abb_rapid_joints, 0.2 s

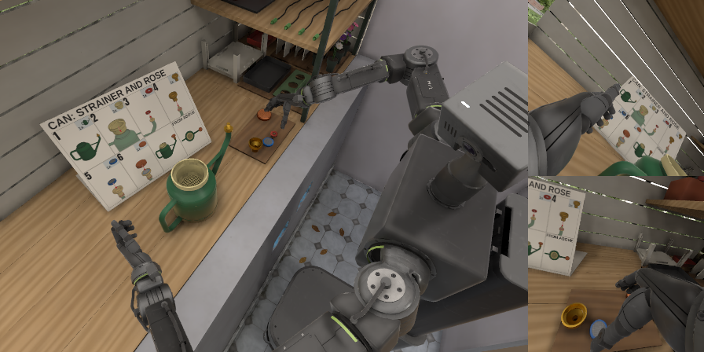R joints 104 72 -116 121 48 -49 102, 530 -261 135, 20 41 -89, 90 -43 0, 81, tips 13 -11 103, 17 86 105, 3 90 105, -10 90 103, -24 88 86. L joints 68 68 -96 90 69 27 101, 604 282 154, 39 -92 0, -92 -39 0, 0, tips 54 -81 66, 20 -68 88, 4 -71 93, -11 -66 89, -26 -58 76. Torso joints 787. Base. Camera 220 442 834, 24 -54 -81, -85 -51 9
T_ROB_R: MoveAbsJ [104.2,71.6,-115.7,120.5,48.2,-48.8,102.1], vmax, fine, tool0;
T_ROB_R: g_MoveTo 80.6;
T_ROB_R: Set_thumb [12.8,-10.6,103.1];
T_ROB_R: Set_index [17.3,86.0,105.2];
T_ROB_R: Set_middle [3.2,89.9,105.3];
T_ROB_R: Set_ring [-10.1,90.5,102.6];
T_ROB_R: Set_little [-24.0,88.0,85.6];
T_ROB_L: MoveAbsJ [67.5,68.4,-96.2,90.2,69.0,27.5,100.7], vmax, fine, tool0;
T_ROB_L: g_MoveTo 0.0;
T_ROB_L: Set_thumb [54.2,-80.7,66.4];
T_ROB_L: Set_index [19.7,-68.0,88.4];
T_ROB_L: Set_middle [4.1,-70.6,93.3];
T_ROB_L: Set_ring [-11.1,-66.0,88.9];
T_ROB_L: Set_little [-26.2,-58.0,76.3];
Set_torso [787.1];
Set_base [0.0,0.0,0.0];

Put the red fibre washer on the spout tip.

T_ROB_R: MoveAbsJ [102.5,78.2,-120.1,117.2,45.6,-40.6,98.0], vmax, fine, tool0;
T_ROB_R: g_MoveTo 80.4;
T_ROB_R: Set_thumb [12.9,-10.2,102.9];
T_ROB_R: Set_index [17.4,89.4,103.8];
T_ROB_R: Set_middle [3.2,90.1,105.3];
T_ROB_R: Set_ring [-10.2,91.0,101.8];
T_ROB_R: Set_little [-24.0,88.3,86.1];
T_ROB_L: MoveAbsJ [67.6,68.4,-96.1,90.2,69.0,27.3,100.8], vmax, fine, tool0;
T_ROB_L: Set_thumb [54.3,-80.6,66.4];
T_ROB_L: Set_index [19.7,-67.9,88.3];
T_ROB_L: Set_middle [4.1,-71.0,92.9];
T_ROB_L: Set_ring [-11.0,-66.5,89.3];
T_ROB_L: Set_little [-26.2,-58.1,76.3];
Set_torso [786.1];
Set_base [0.0,-0.1,0.0];
